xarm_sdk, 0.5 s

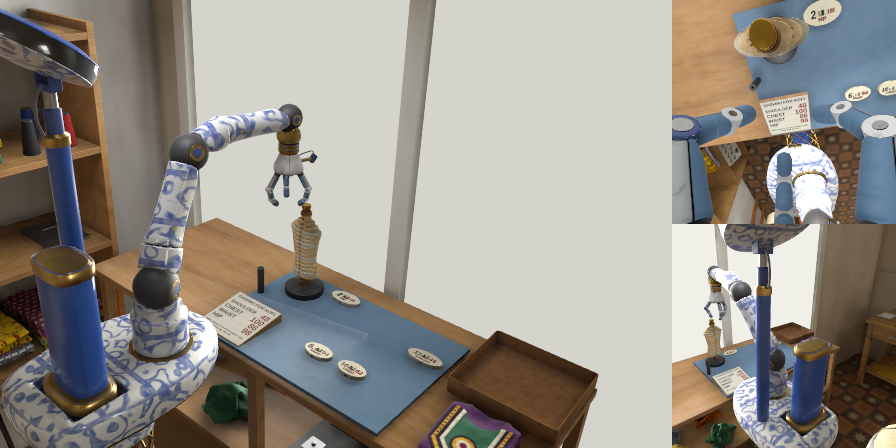R 546 24 1214, 0 0 -100, -66 -75 0, 64, tips 0 -40 142, 35 20 142, -35 20 142. Base. Camera -711 -1166 1960, 71 56 -43, 64 -77 4
arm.set_servo_cartesian([545.6, 23.6, 1214.1, -179.9, 0.3, -41.0])
arm.set_gripper_position(383)
arm.move_thumb(0.0, -39.8, 141.6)
arm.move_index(34.8, 19.7, 141.9)
arm.move_middle(-34.7, 20.4, 141.6)
base.move(0.0, 0.0, 0.0)

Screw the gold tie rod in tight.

finish()
